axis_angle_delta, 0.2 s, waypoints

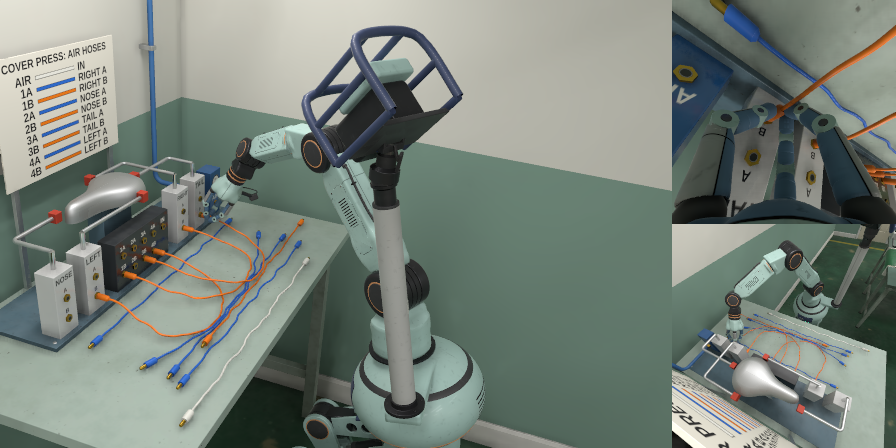R 601 -255 61, 49 8 -87, -17 99 0, 6, tips 0 -18 146, 10 3 150, -2 5 147. Base. Camera -206 1296 919, 23 -87 -44, -95 -30 10

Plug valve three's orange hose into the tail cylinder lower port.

position: 1.1 0.2 -0.4; rotation: -0.21 0.57 -0.79 0.1; gripper: 0.7; thumb: 0.0 1.1 -0.5; index: -2.2 -1.0 -1.4; middle: 1.3 -1.1 -1.1
base: 0.0 0.0 0.0
